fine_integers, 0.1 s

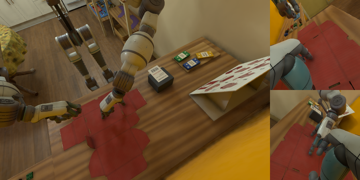R 579 -198 123, 9 7 -99, 17 98 9, 30, tips 24 23 135, 24 93 136, 9 54 93. L 611 -7 17, 2 1 -100, -5 100 1, 85, tips 22 13 151, 22 -131 152, 9 -54 93. Base. Camera 952 35 688, -49 18 -85, 50 86 -11
57873,-19814,12292,2689,30426,1200,3037,2411,2308,13468,2424,9331,13630,859,5439,9269,61099,-685,1702,-845,31215,157,8550,2217,1318,15072,2170,-13100,15214,854,-5443,9301,0,0,0

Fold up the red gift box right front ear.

54083,-22477,7089,4768,30571,1328,3020,2420,2286,13467,2424,9328,13635,794,5431,9251,60738,-735,232,-957,31280,-7,7048,2642,766,15205,2172,-13533,14940,891,-5423,9292,4,3,2
